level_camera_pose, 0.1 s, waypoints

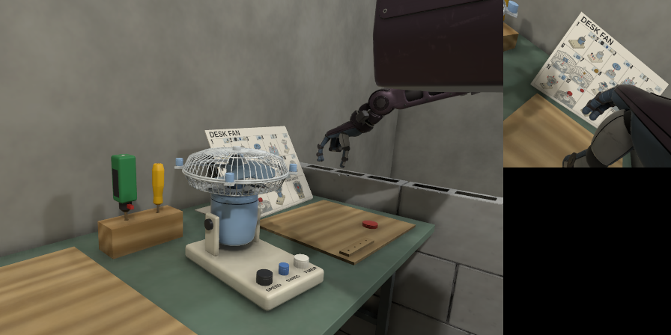R 225 155 924, -14 99 -1, -71 -10 70, 56, tips 13 5 105, 20 74 106, 5 74 105, -9 34 56, -18 33 51. Base. Camera 363, 1 20 98, 100 -4 0
R556539481486599499429490570056t500500500i500500500m500500500r500500500l500500500 B500500500

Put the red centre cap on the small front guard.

R576558487494600501454496589056m500499500
